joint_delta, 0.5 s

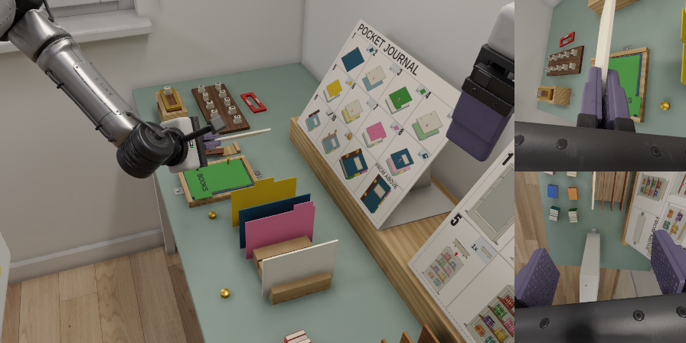R joints 102 11 -81 77 -77 97 -38, 544 33 543, -2 13 -99, 95 30 2, 94. L joints 16 87 -67 125 -19 -73 -115, 368 529 223, 73 54 -41, 2 -62 -79, 3. Torso joints 531. Base. Camera 229 -244 768, 23 75 -62, 96 -30 0

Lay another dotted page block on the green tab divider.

R501499500498500501499500 L484369414231323464504497 T499
